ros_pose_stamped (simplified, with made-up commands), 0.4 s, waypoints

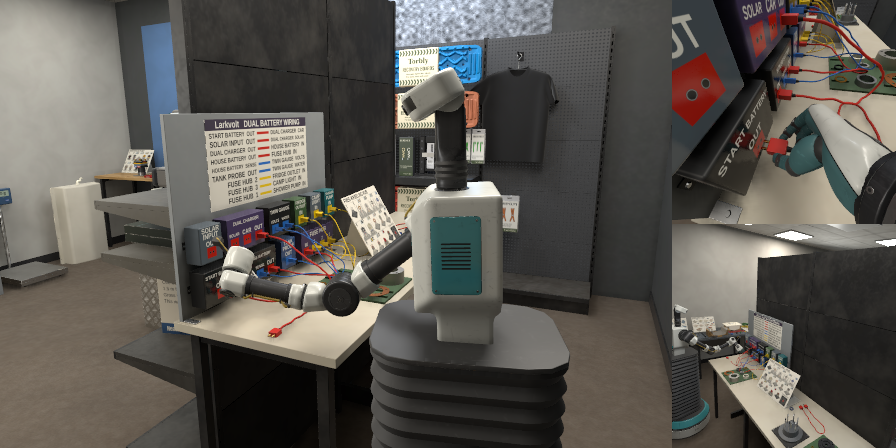R 663 -334 926, 59 -19 -78, -32 -95 -1, 11, tips 14 28 125, 15 64 126, 7 45 62, -10 43 56, -22 42 51. Base. Camera 17 1017 1453, 22 -95 -21, -98 -22 -2
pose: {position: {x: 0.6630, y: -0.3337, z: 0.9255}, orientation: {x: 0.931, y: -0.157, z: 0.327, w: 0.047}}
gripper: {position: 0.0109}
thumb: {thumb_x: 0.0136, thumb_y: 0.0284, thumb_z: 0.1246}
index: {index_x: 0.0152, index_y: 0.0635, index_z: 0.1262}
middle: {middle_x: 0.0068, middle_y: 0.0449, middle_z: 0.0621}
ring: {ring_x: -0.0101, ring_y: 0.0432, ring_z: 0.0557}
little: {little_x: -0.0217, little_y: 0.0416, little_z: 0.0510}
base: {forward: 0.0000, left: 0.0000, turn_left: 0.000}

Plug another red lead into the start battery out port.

pose: {position: {x: 0.6686, y: -0.3346, z: 0.9258}, orientation: {x: 0.930, y: -0.161, z: 0.326, w: 0.047}}
gripper: {position: 0.0000}
thumb: {thumb_x: 0.0160, thumb_y: 0.0457, thumb_z: 0.1197}
index: {index_x: 0.0181, index_y: 0.0450, index_z: 0.1200}
middle: {middle_x: 0.0068, middle_y: 0.0450, middle_z: 0.0630}
ring: {ring_x: -0.0105, ring_y: 0.0426, ring_z: 0.0554}
little: {little_x: -0.0210, little_y: 0.0407, little_z: 0.0517}
base: {forward: 0.0001, left: 0.0004, turn_left: 0.000}
